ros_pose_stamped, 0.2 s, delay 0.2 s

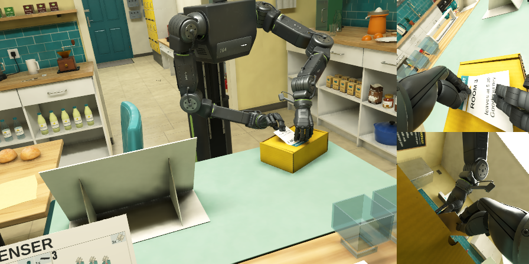R 402 -30 111, 87 -34 -37, 40 3 91, 0, tips 13 36 104, 19 45 105, 6 44 104, -9 36 48, -18 35 43. L 475 -24 94, -14 5 -99, -69 72 14, 0, tips 12 -41 98, 21 -39 105, 3 -39 104, -11 -41 102, -23 -44 92. Base. Camera 1196 -939 636, -77 51 -39, 58 80 -11
right_pose: {position: {x: 0.4016, y: -0.0302, z: 0.1108}, orientation: {x: 0.639, y: 0.527, z: 0.275, w: 0.489}}
right_gripper: {position: 0.0000}
right_thumb: {thumb_x: 0.0127, thumb_y: 0.0357, thumb_z: 0.1044}
right_index: {index_x: 0.0195, index_y: 0.0450, index_z: 0.1053}
right_middle: {middle_x: 0.0055, middle_y: 0.0444, middle_z: 0.1038}
right_ring: {ring_x: -0.0087, ring_y: 0.0362, ring_z: 0.0476}
right_little: {little_x: -0.0184, little_y: 0.0347, little_z: 0.0432}
left_pose: {position: {x: 0.4752, y: -0.0240, z: 0.0941}, orientation: {x: 0.374, y: -0.924, z: -0.051, w: 0.056}}
left_gripper: {position: 0.0000}
left_thumb: {thumb_x: 0.0120, thumb_y: -0.0405, thumb_z: 0.0978}
left_index: {index_x: 0.0209, index_y: -0.0391, index_z: 0.1046}
left_middle: {middle_x: 0.0032, middle_y: -0.0393, middle_z: 0.1039}
left_ring: {ring_x: -0.0108, ring_y: -0.0414, ring_z: 0.1022}
left_little: {little_x: -0.0228, little_y: -0.0442, little_z: 0.0917}
base: {forward: 0.0000, left: 0.0000, turn_left: 0.000}

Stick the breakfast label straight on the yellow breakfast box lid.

right_pose: {position: {x: 0.4010, y: -0.0302, z: 0.1129}, orientation: {x: 0.639, y: 0.527, z: 0.275, w: 0.489}}
right_thumb: {thumb_x: 0.0130, thumb_y: 0.0347, thumb_z: 0.1044}
right_index: {index_x: 0.0193, index_y: 0.0462, index_z: 0.1052}
right_middle: {middle_x: 0.0063, middle_y: 0.0457, middle_z: 0.1040}
right_ring: {ring_x: -0.0087, ring_y: 0.0360, ring_z: 0.0469}
right_little: {little_x: -0.0185, little_y: 0.0347, little_z: 0.0426}
left_pose: {position: {x: 0.4740, y: -0.0203, z: 0.0915}, orientation: {x: 0.374, y: -0.924, z: -0.052, w: 0.057}}
left_thumb: {thumb_x: 0.0080, thumb_y: -0.0352, thumb_z: 0.0994}
left_index: {index_x: 0.0225, index_y: -0.0425, index_z: 0.1057}
left_middle: {middle_x: 0.0032, middle_y: -0.0404, middle_z: 0.1049}
left_ring: {ring_x: -0.0109, ring_y: -0.0418, ring_z: 0.1024}
left_little: {little_x: -0.0229, little_y: -0.0441, little_z: 0.0917}
base: {forward: 0.0001, left: -0.0001, turn_left: 0.000}
